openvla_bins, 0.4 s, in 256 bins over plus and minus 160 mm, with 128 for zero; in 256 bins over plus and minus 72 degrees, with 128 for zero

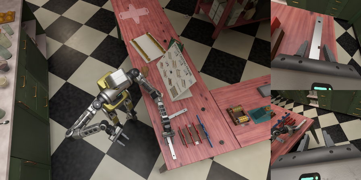R -77 392 1312, 74 64 22, -53 75 -40, 46. L 308 478 1542, 18 97 15, -98 20 -7, 52. Base. Camera 2547, -3 -49 -87

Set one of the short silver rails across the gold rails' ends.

128 128 128 128 128 128 107 128 128 129 128 128 128 28 128 128 128
